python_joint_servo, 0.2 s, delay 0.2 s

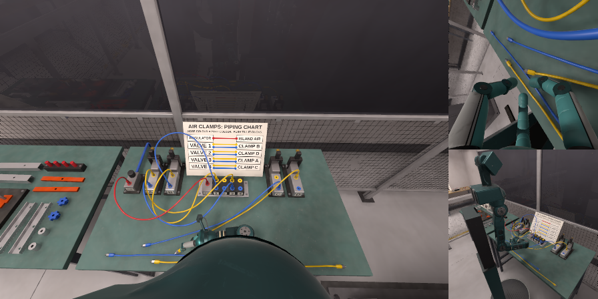R joints 6 -13 89 81 -112 73, 209 188 70, -23 70 -67, 21 -64 -74, 26, tips 0 -21 153, 18 10 153, -19 11 153. Torso joints 830. Base. Head 13 51. Camera 105 17 869, 61 14 -78, 22 -97 0
arm.servo_j([0.097, -0.234, 1.547, 1.414, -1.962, 1.277])
arm.gripper.move(0.026)
arm.move_thumb(0.000, -0.021, 0.153)
arm.move_index(0.018, 0.010, 0.153)
arm.move_middle(-0.019, 0.011, 0.153)
torso.move(0.830)
base.move(0.000, 0.000, 0.000)
head.move(0.225, 0.889)

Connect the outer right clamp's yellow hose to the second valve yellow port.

arm.servo_j([0.087, -0.219, 1.500, 1.390, -1.955, 1.230])
arm.gripper.move(0.025)
head.move(0.227, 0.889)
